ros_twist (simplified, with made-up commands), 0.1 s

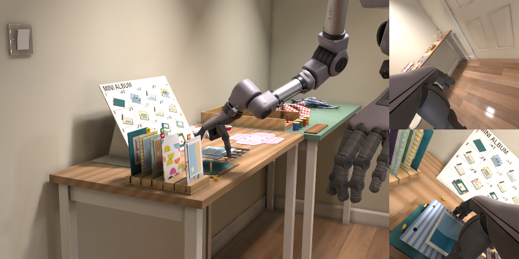R 290 -494 57, -2 -2 -100, 56 -83 1, 96, tips 15 -9 124, 26 102 125, 5 102 126, -12 42 56, -28 39 51. L 593 425 239, 0 0 -100, -100 0 0, 96, tips 15 12 123, 26 -105 124, 5 -106 125, -16 -106 122, -40 -102 103. Base. Camera 1124 891 439, -47 -86 -19, -88 48 1

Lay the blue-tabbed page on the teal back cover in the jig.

right_twist: {linear: {x: 0.016, y: 0.008, z: -0.005}, angular: {x: 0.00, y: 0.00, z: 0.00}}
right_gripper: {position: 0.081}
right_thumb: {thumb_x: 0.000, thumb_y: 0.000, thumb_z: 0.000}
right_index: {index_x: 0.000, index_y: 0.000, index_z: 0.000}
right_middle: {middle_x: 0.000, middle_y: 0.000, middle_z: 0.000}
right_ring: {ring_x: 0.000, ring_y: 0.000, ring_z: 0.000}
right_little: {little_x: 0.000, little_y: 0.000, little_z: 0.000}
left_twist: {linear: {x: 0.000, y: 0.000, z: 0.000}, angular: {x: 0.00, y: 0.00, z: 0.00}}
left_gripper: {position: 0.096}
left_thumb: {thumb_x: 0.000, thumb_y: 0.000, thumb_z: 0.000}
left_index: {index_x: 0.000, index_y: 0.000, index_z: 0.000}
left_middle: {middle_x: 0.000, middle_y: 0.000, middle_z: 0.000}
left_ring: {ring_x: 0.000, ring_y: 0.000, ring_z: 0.000}
left_little: {little_x: 0.000, little_y: 0.000, little_z: 0.000}
cmd_vel: {linear: {x: 0.000, y: 0.000}, angular: {z: 0.00}}
